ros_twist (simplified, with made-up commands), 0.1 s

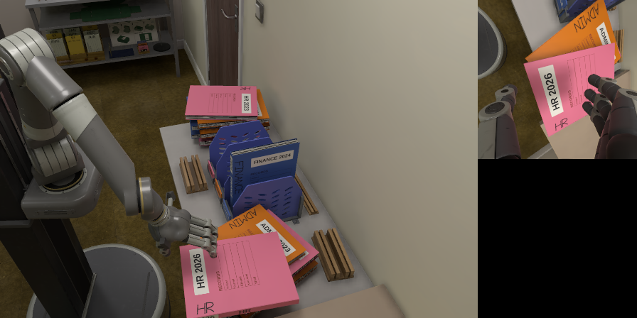R 477 -231 223, 39 12 -91, 92 -11 38, 130, tips 0 -90 177, 30 65 178, 0 64 178, -30 65 178. Base. Camera 578 -915 1181, 3 74 -67, 100 -4 1

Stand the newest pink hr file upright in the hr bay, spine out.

twist: {linear: {x: -0.055, y: -0.071, z: -0.033}, angular: {x: -0.03, y: -0.51, z: 0.41}}
gripper: {position: 0.108}
thumb: {thumb_x: 0.000, thumb_y: 0.022, thumb_z: 0.002}
index: {index_x: 0.000, index_y: -0.024, index_z: 0.000}
middle: {middle_x: 0.000, middle_y: -0.022, middle_z: 0.000}
ring: {ring_x: 0.000, ring_y: -0.023, ring_z: 0.000}
cmd_vel: {linear: {x: 0.000, y: 0.000}, angular: {z: 0.00}}
